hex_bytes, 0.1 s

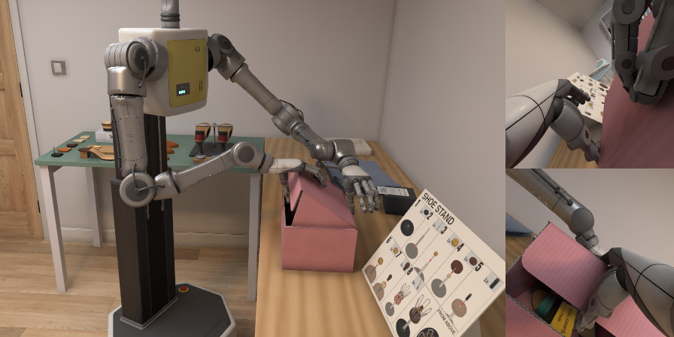R 176 505 1261, 49 87 3, 87 -49 5, 104, tips 9 -7 134, 25 112 135, 7 113 135, -11 113 131. L 333 536 1189, 10 88 -46, -19 47 86, 104, tips 9 10 133, 24 -111 135, 7 -113 135, -11 -114 131. Base. Camera 693, 1 33 95, 100 -2 0

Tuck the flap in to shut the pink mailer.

8027F581D899800802067800800800800800800800800800800800800800800800800800800000800800800800800800800800800800800800800800800
